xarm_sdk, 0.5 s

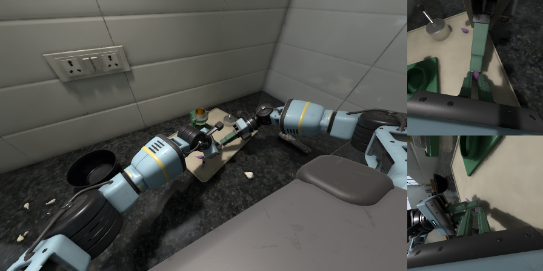R 501 -309 51, 15 82 -55, 13 -57 -81, 13. L 504 -281 33, 18 -65 -74, -95 9 -30, 14. Base. Head -27 45. Camera 167 -37 514, 63 -32 -71, -46 -89 0
right.set_servo_cartesian([501.4, -309.0, 51.5, -124.4, -11.2, -2.6])
right.set_gripper_position(102)
left.set_servo_cartesian([504.2, -280.9, 33.1, -157.8, -36.8, -109.1])
left.set_gripper_position(107)
base.move(0.0, 0.0, 0.0)
head.move(-27.1, 45.0)

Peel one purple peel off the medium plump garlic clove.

right.set_servo_cartesian([498.3, -334.7, 75.2, -133.2, -14.1, -5.2])
right.set_gripper_position(173)
left.set_servo_cartesian([500.5, -289.6, 40.1, -157.1, -38.2, -110.1])
left.set_gripper_position(3)
